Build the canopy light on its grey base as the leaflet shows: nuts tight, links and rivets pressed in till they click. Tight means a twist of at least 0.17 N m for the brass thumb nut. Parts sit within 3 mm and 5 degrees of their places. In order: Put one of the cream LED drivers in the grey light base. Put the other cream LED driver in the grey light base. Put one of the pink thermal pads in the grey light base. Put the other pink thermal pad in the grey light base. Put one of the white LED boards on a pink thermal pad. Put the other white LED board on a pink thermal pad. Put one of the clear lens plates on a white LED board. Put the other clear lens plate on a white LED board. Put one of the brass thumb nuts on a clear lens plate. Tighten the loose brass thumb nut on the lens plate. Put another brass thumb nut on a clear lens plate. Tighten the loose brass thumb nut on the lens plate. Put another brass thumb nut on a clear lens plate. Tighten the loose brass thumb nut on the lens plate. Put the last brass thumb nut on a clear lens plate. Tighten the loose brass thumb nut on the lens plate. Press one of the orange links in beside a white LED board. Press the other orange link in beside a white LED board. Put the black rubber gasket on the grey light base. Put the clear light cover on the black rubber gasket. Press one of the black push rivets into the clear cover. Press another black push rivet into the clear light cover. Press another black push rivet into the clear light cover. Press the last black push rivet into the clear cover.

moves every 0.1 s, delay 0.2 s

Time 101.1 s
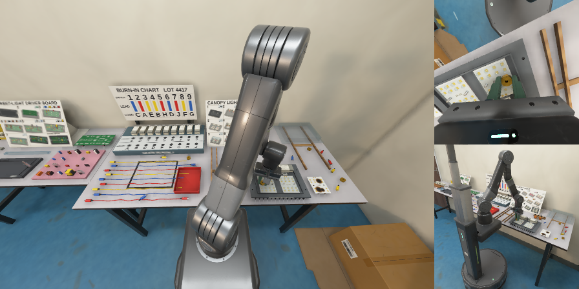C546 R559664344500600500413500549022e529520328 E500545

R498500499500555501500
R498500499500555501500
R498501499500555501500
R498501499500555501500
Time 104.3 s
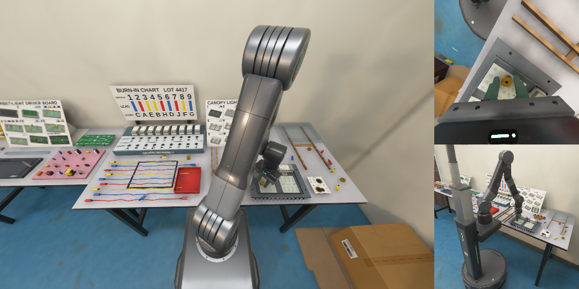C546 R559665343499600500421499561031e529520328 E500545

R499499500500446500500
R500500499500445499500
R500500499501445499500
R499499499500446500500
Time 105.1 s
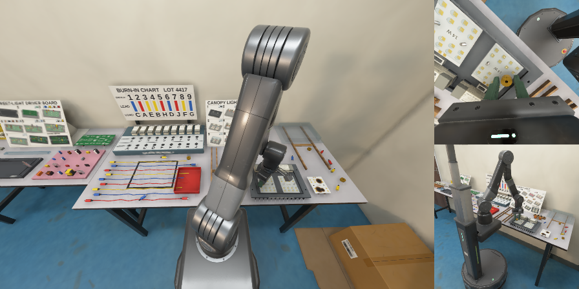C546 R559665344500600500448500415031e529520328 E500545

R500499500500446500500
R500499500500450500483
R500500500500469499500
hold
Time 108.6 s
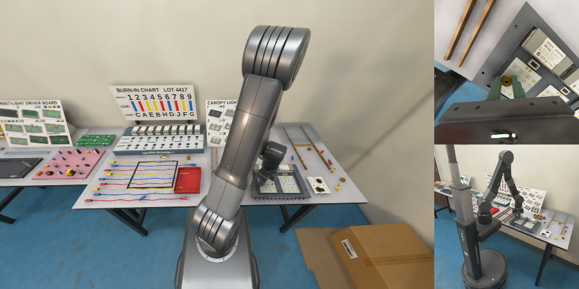C546 R559665344500600501586500551022e529520328 E500545

R500499499500553500500
R500499499500550500510
R499499499500531500509
R499499499500511500500
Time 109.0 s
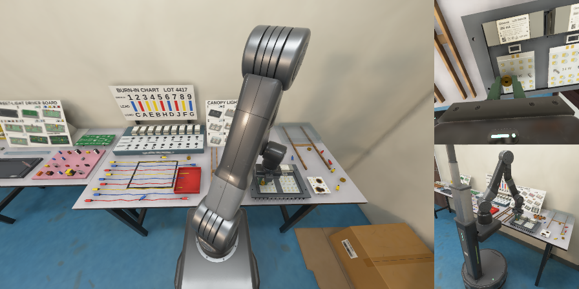C546 R559665344500600501596500474022e529520328 E500545

hold
R500500499500496500500
R500500499500476500500
R499500500500456500500
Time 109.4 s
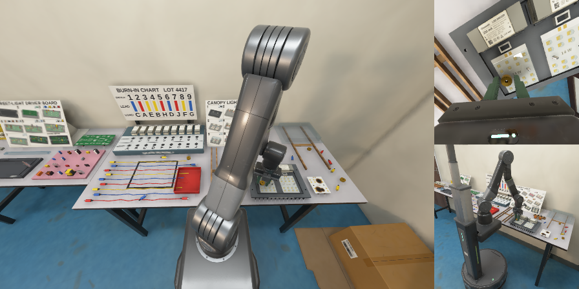C546 R559665344500600501594500467031e529520328 E500545

R499500500500447499500
R499499500500446499500
R499499499500446500500
R499500499500446500500
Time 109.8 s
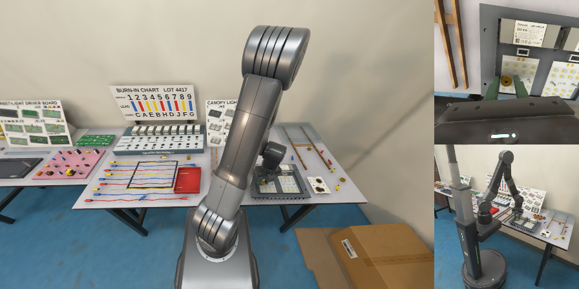C546 R559665344501600501592499540031e529520328 E500545

R499500500500446500500
R499499500500446500500
R500499499500446500500
R500500499500446500500
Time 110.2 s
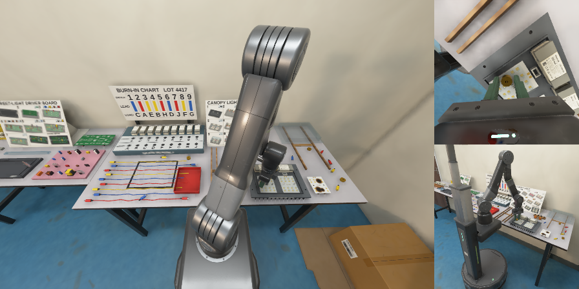C546 R559665344500600501532499595031e529520328 E500545

R499500500500446500500
R499499500500446500500
R499499499500446500500
R500500499500446499500
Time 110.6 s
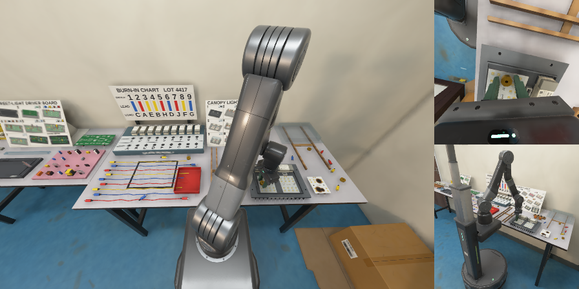C546 R559665344499600500442499582031e529520328 E500545

R500500500500446499500
R499499500500446500500
R499499499500446500500
R500500499500446500500
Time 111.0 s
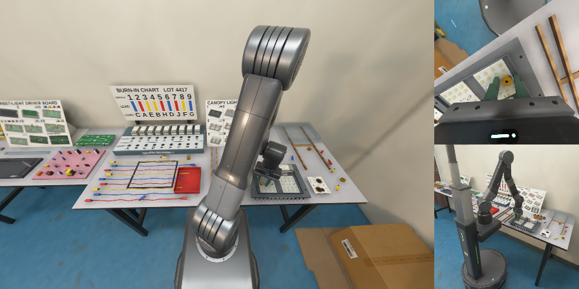C546 R559665344499600500402499522031e529520328 E500545

R499500500500446500500
R499500500500446499500
R500499499500445499500
R499499499500446500500
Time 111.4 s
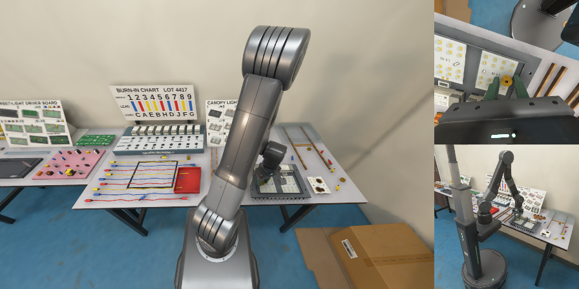C546 R559665344500600500418500442031e529520328 E500545

R499500500500446500500
R499500500500446500500
R500499499500446500500
R500499499500450500483
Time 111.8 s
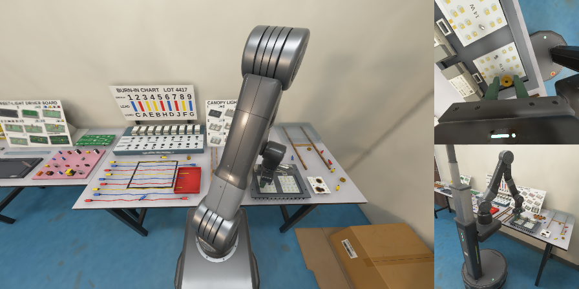C546 R559665344500600500488500401031e529520328 E500545

R499500500500469500500
R499500500
hold
hold
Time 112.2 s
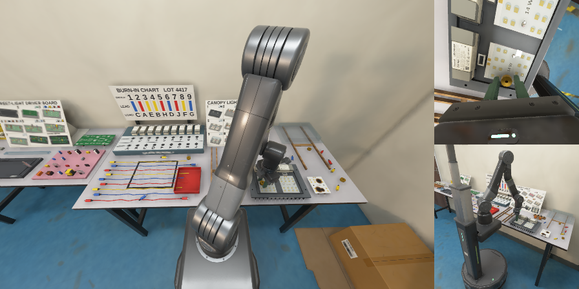C546 R559665344500600500536500407023e529520328 E500545

hold
R500499499500500500491
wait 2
R499499499500523500500
R499499499500546500500
R499499499500553500500
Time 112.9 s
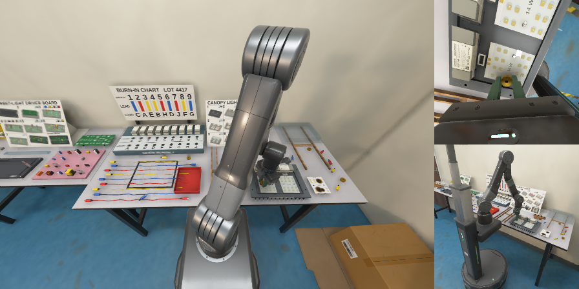C546 R559665344500600500522500402022e529520328 E500545

R499499499500554500500
R499499499500554500500
R499499499500554500500
R499499499500555500500
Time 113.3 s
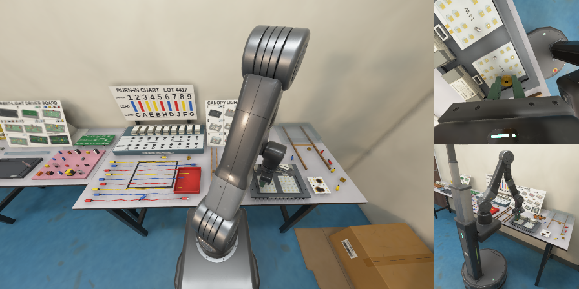C546 R559665343500600500443500418022e529520328 E500545

R499499499500555500500
R499499499500554500500
R499499499500554500500
R499499499500554500500
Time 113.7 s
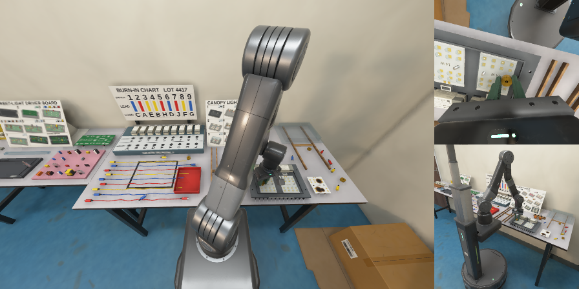C546 R559665344500600500401500488022e529520328 E500545

R499499499500554500500
R499499499500554500500
R499499499500554500500
R499499499500554500500
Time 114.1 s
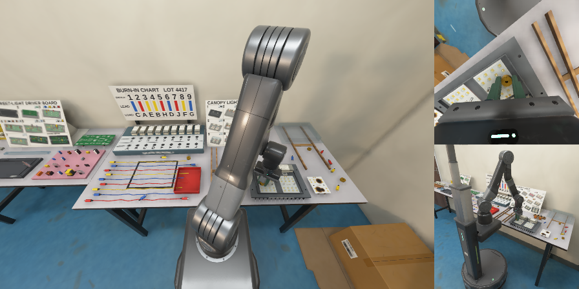C546 R559665344500600500424500565022e529520328 E500545

R499499499500554500500
R499499499500554500500
R499499500500554500500
R499499500500554500500
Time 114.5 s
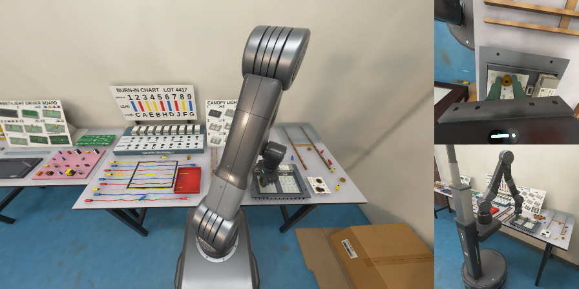C546 R559665344500600500498500600022e529520328 E500545

R499499499500554500500
R499499499500554500500
R500499499501555500500
R500499499501555500500
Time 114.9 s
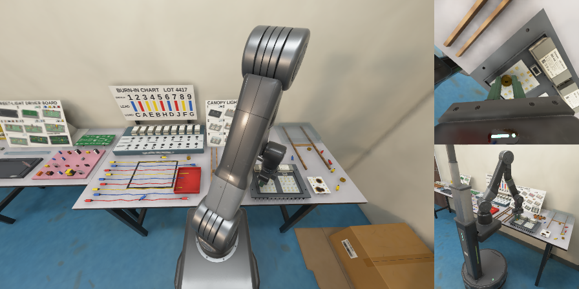C546 R559665344500600500573500569022e529520328 E500545

R500499499500554500500
R499499499500554500500
R499499499500550500510
R499499499500531500509
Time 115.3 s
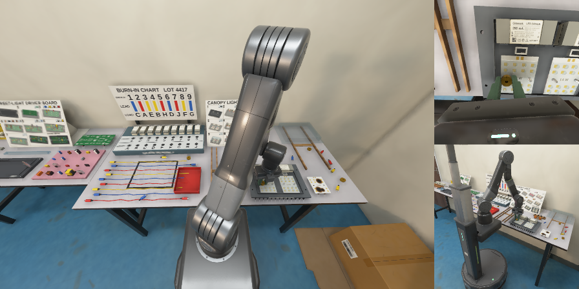C546 R559665344500600500600500491022e529520328 E500545

hold
R500499500
R500500500500496500500
R499500500500477500500
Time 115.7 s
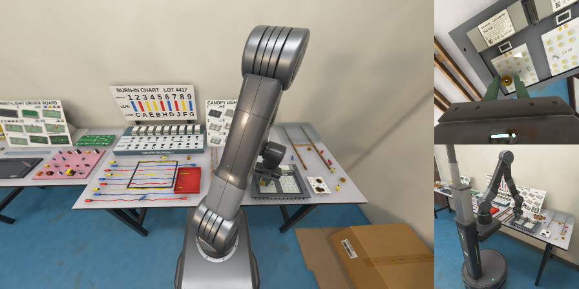C546 R559665344500600500594500465031e529520328 E500545

R499499500500456500500
R499499500500447500500
R500500499500446500500
R500500499500446500500
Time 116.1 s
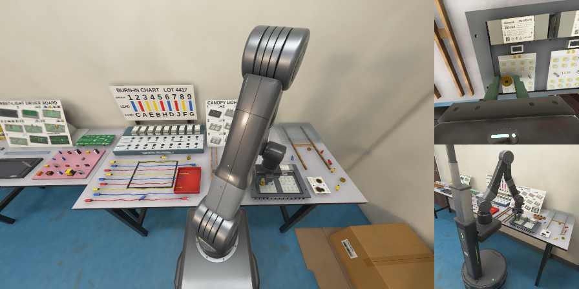C546 R559665344500600500598500520031e529520328 E500545

R499500500500446500500
R499499500500446500500
R499499499500446500500
R499500499500446500500
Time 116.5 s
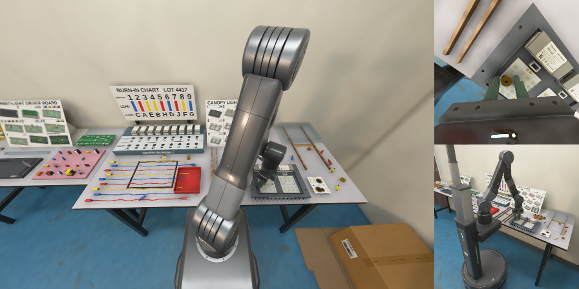C546 R559665344500600500551500586031e529520328 E500545

R499500500500446500500
R500499500500446500500
R500499499500446500500
R499500499500446500500
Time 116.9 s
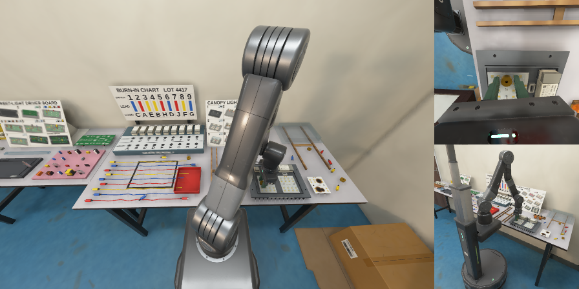C546 R559665344500600500470500595031e529520328 E500545

R499500500500446500500
R499499500500446500500
R500499499500446500500
R500500499500446500500
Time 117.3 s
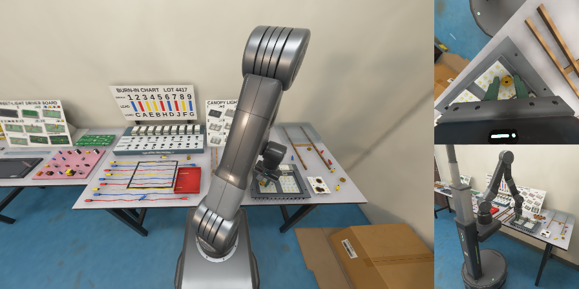C546 R559665344499600500409499542031e529520328 E500545

R499500500500446500500
R499499500500446499500
R500499499500446499500
R499500499500446500500
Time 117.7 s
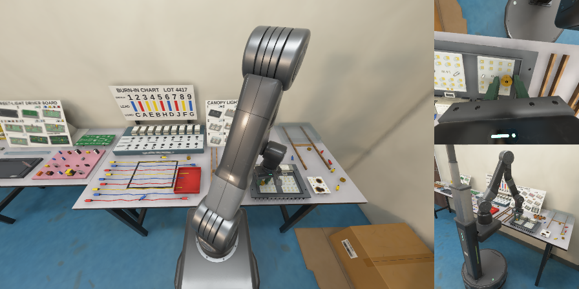C546 R559665344500600500408500460031e529520328 E500545

R499500500500446500500
R500500500500446500500
R500499499500446500500
R499499499500446500500
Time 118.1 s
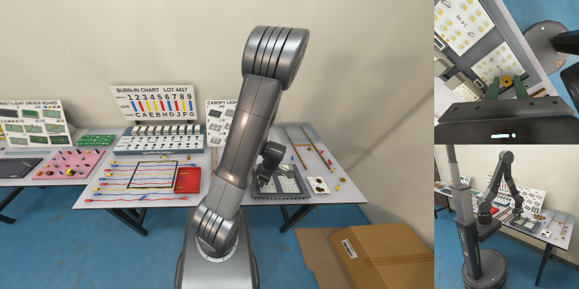C546 R559665344500600499468500405031e529520328 E500545

R499500499500449500483
R499500500500469500500
R499499500500490500500
hold
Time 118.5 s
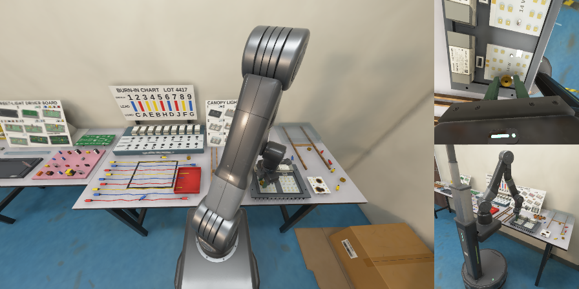C546 R559665344500600499535499406031e529520328 E500545

hold
hold
R500500499501500500491
hold
hold
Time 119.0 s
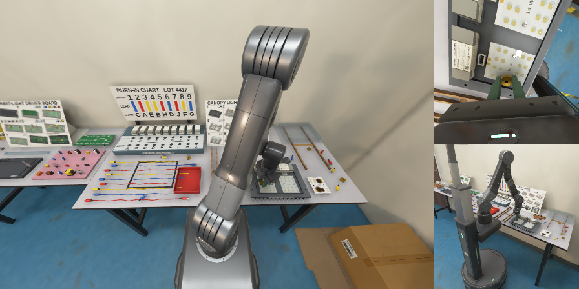C546 R559665344500600500536500407022e529520328 E500545

R500500499500524500500
R500500499500547500500
R500500499500554500500
R500500499500554500500
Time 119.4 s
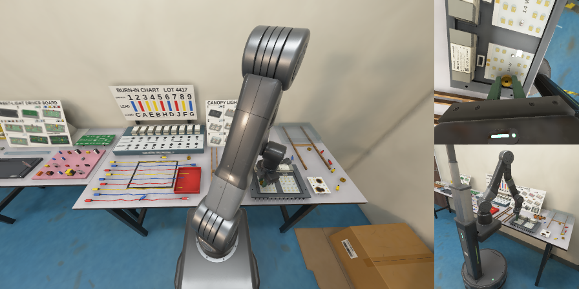C546 R559665344500600500512500401022e529520328 E500545

R499500499500555500500
R499500499500555500500
R499500499500554500500
R499500499500554500500
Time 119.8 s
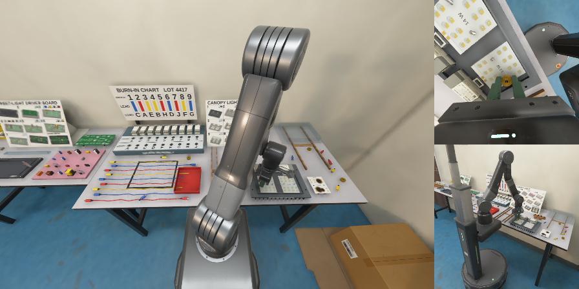C546 R559665344500600500434500424022e529520328 E500545

R499500499500555500500
R499500499500554500500
R499500499500554500500
R499500499500554500500
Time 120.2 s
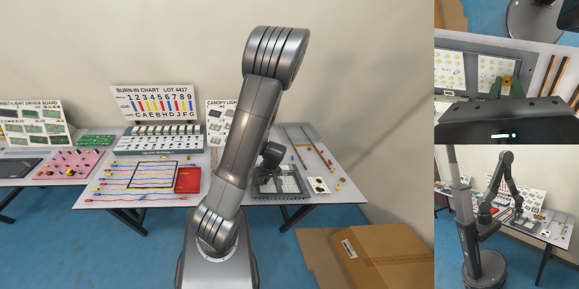C546 R559665344500600500400500508022e529520328 E500545

R499500499500554500500
R499500499500554500500
R499500499500554500500
R499500499500554500500
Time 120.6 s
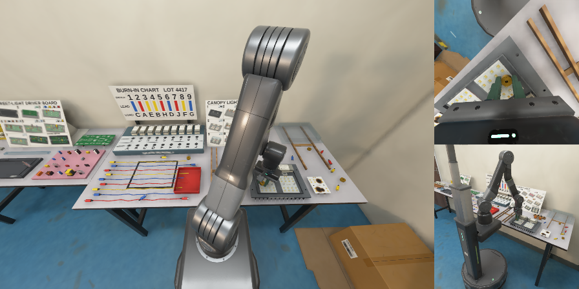C546 R559665344500600500431500573022e529520328 E500545

R499500499500555500500
R499500499501555500500
R499500500501554500500
R499500500500554500500
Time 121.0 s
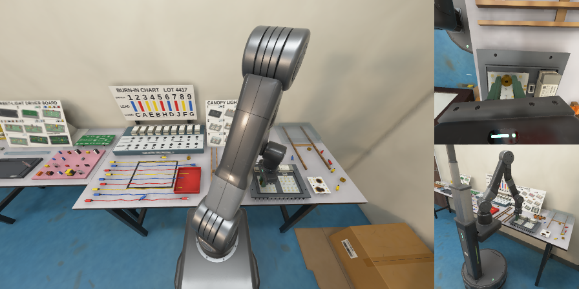C546 R559665344500600500509500600022e529520328 E500545

R499500500500554500500
R499500500501554500500
R499500500501554500500
R499500500500554500500
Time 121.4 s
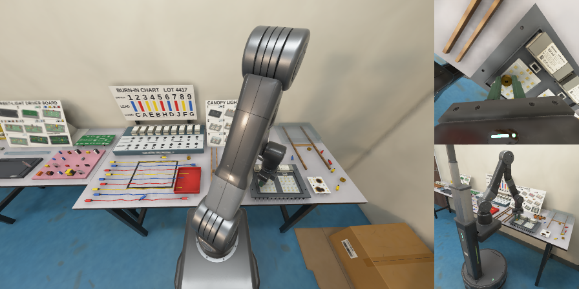C546 R559665344500600500580500560022e529520328 E500545

R500500500500554500500
R500500500500550500510
R500500500500531500509
hold
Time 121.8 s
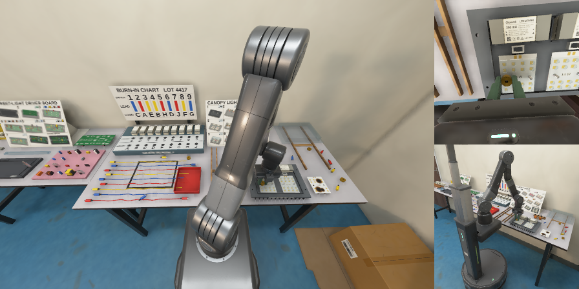C546 R559665344500600500598500482022e529520328 E500545

hold
R499500499500500500500
R499499499
R499499500500496500500
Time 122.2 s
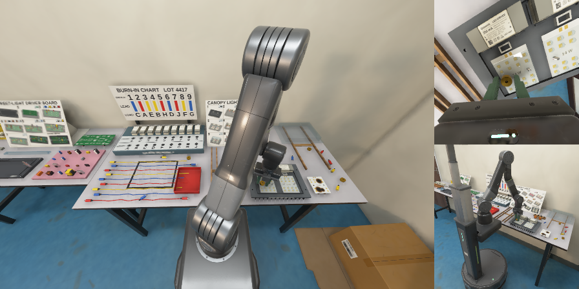C546 R559665344500600500594500465031e529520328 E500545

R499499500500477500500
R499500499500456500500
R499500499501447500500
R500500500501446500500
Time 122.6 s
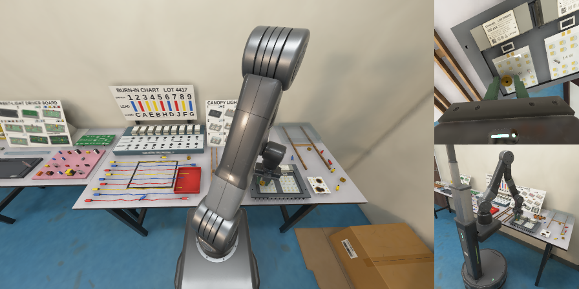C546 R559665344500600500599500489031e529520328 E500545

R500499500500446500500
R499499499500446500500
R499500499500446500500
R500500499500446499500
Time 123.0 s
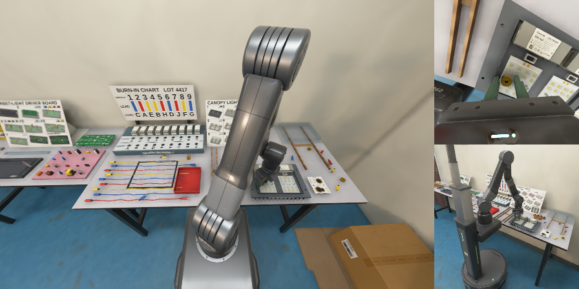C546 R559665344500600501575500566031e529520328 E500545

R500499500500446499500
R499499500500446500500
R499500500500446500500
R499500499500446500500
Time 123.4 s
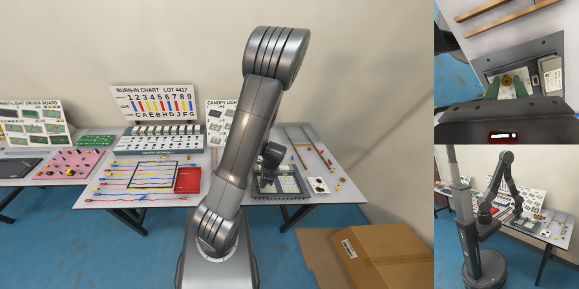C546 R559665344500600501501499600031e529520328 E500545

R499499499500446500500
R500499499500446500500
R500500500500446500500
R499500500500446500500
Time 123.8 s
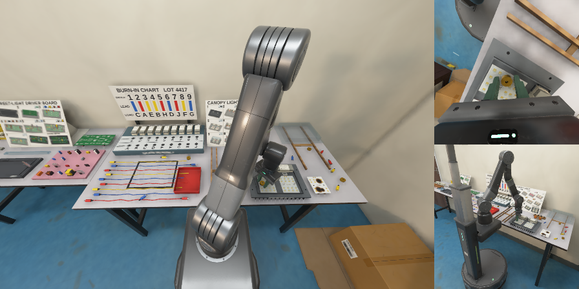C546 R559665344499600500426499568031e529520328 E500545

R499500499500446499500
R499499499500446499500
R499499500500446500500
R500500500500446500500
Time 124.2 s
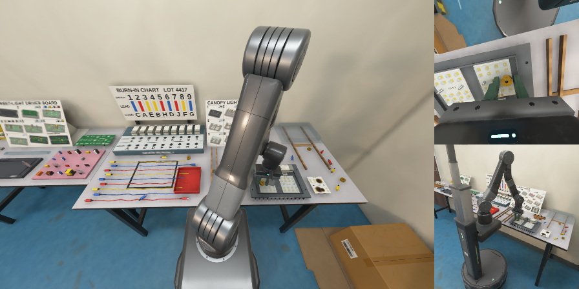C546 R559665343500600500402500480031e529520328 E500545

R500500499500446500500
R499499499500446500500
R499499500500446499500
R499500500500446499500
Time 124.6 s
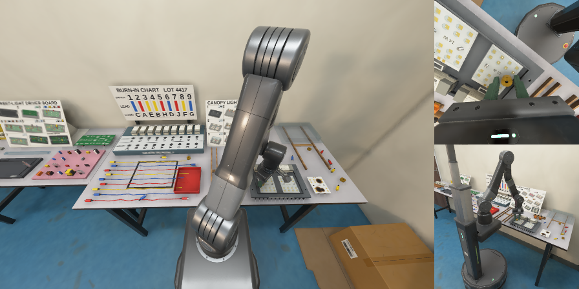C546 R559665343500600500440499420031e529520328 E500545

R499500499500446500500
R500500499500449500483
R500499500500469500500
R499499500500490500500
